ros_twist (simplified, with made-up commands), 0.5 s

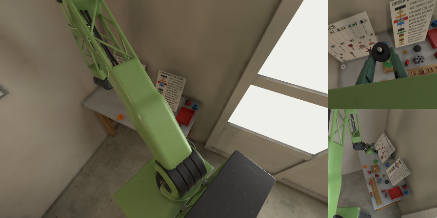R 722 -241 334, 22 -72 -65, -96 -28 0, 35. Base. Camera -9 143 1067, 43 -42 -80, -70 -71 0

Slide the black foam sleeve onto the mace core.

twist: {linear: {x: 0.000, y: -0.001, z: -0.095}, angular: {x: 0.00, y: 0.00, z: 0.00}}
gripper: {position: 0.026}
cmd_vel: {linear: {x: 0.000, y: 0.000}, angular: {z: 0.000}}
